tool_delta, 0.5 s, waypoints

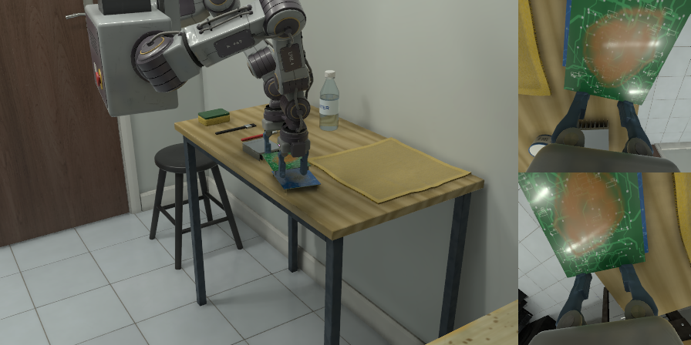R 69 612 1379, -3 99 11, 97 0 25, 40. L 36 612 1510, 3 99 -11, -97 0 -25, 40. Base. Camera 673, -1 41 91, 100 3 0

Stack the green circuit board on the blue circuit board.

R489523511501501500500 L516478514501501500499 B500500500
